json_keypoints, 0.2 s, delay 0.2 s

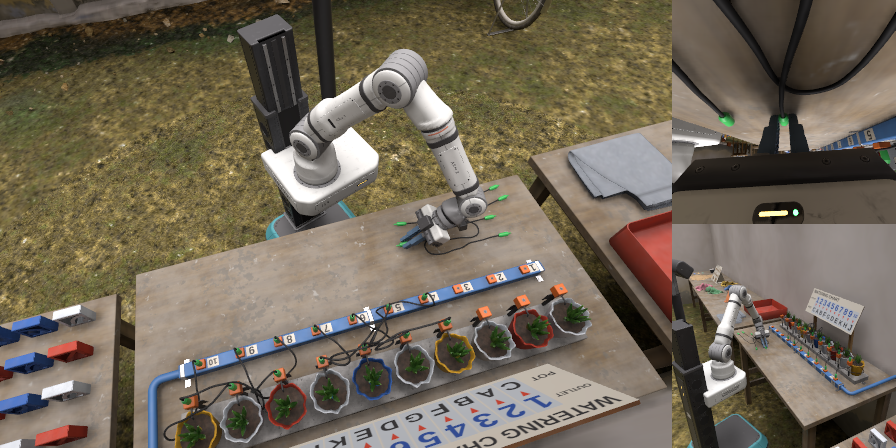R 468 58 17, -26 -66 -71, 94 -35 -1, 12. Base. Camera 802 -364 969, -45 26 -85, 56 83 -5
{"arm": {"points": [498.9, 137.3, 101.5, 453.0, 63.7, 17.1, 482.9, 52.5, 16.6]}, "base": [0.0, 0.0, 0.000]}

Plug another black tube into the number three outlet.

{"arm": {"points": [499.1, 136.7, 116.8, 458.6, 61.8, 31.7, 477.7, 54.4, 31.5]}, "base": [0.2, 0.0, 0.000]}
